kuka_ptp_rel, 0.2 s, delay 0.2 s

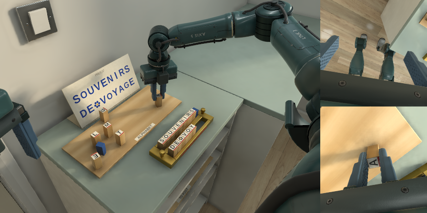R joints 101 67 -114 88 -85 76 -115, 466 -428 50, -1 1 -100, -72 -70 0, 19. L joints 118 25 -97 85 115 -97 60, 471 94 283, 0 0 -100, 0 -100 0, 110. Torso joints 358. Base. Camera 226 162 558, 27 -70 -66, -92 -39 3

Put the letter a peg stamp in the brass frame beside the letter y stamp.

R: PTP_REL {A1 2.44, A2 0.45, A3 1.51, A4 0.32, A5 0.61, A6 3.70, A7 3.43}
R: GRIP(15.2)
L: PTP_REL {A1 -0.02, A2 -0.06, A3 -0.01, A4 -0.09, A5 -0.01, A6 -0.01, A7 -0.03}
